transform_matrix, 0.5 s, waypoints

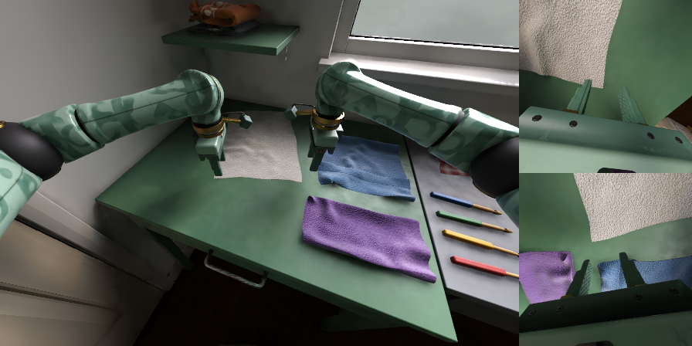R 617 -114 833, -1 2 -100, 100 1 -1, 46. L 582 151 828, 5 -1 -100, -100 -5 -5, 46. Base. Head 5 48. Camera 226 7 1198, 67 6 -74, 9 -100 0
right matrix: -0.006 1.000 -0.011 0.617 1.000 0.006 0.018 -0.114 0.018 -0.011 -1.000 0.833; gripper: 0.046
left matrix: 0.052 -0.997 0.050 0.582 -0.999 -0.052 -0.012 0.151 0.015 -0.049 -0.999 0.828; gripper: 0.046
base: 0.000 0.000 0.000
head: 0.086 0.836

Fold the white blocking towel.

right matrix: -0.015 1.000 -0.001 0.623 1.000 0.015 0.009 -0.068 0.009 -0.001 -1.000 0.806
left matrix: 0.075 -0.997 0.000 0.613 -0.997 -0.075 -0.015 0.163 0.015 0.001 -1.000 0.807
